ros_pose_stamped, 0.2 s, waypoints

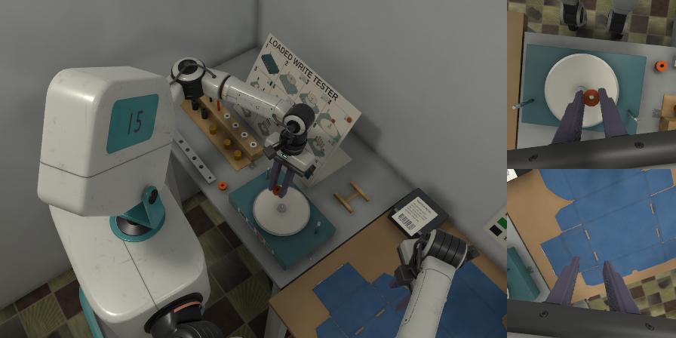R 497 -349 1039, 0 1 -100, -43 -90 -1, 40. L 453 62 958, -20 -6 -98, -32 95 1, 25. Base. Camera 41 -422 1997, 31 46 -83, 85 -53 2
right_pose: {position: {x: 0.4968, y: -0.3491, z: 1.0392}, orientation: {x: -0.975, y: 0.223, z: -0.001, w: 0.004}}
right_gripper: {position: 0.0397}
left_pose: {position: {x: 0.4525, y: 0.0621, z: 0.9576}, orientation: {x: 0.162, y: -0.981, z: 0.015, w: 0.105}}
left_gripper: {position: 0.0250}
base: {forward: 0.0000, left: 0.0000, turn_left: 0.000}

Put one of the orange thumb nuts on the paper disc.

right_pose: {position: {x: 0.4969, y: -0.3489, z: 1.0402}, orientation: {x: -0.975, y: 0.223, z: -0.001, w: 0.005}}
left_pose: {position: {x: 0.4565, y: 0.0405, z: 0.9606}, orientation: {x: 0.163, y: -0.981, z: 0.018, w: 0.103}}
left_gripper: {position: 0.0000}
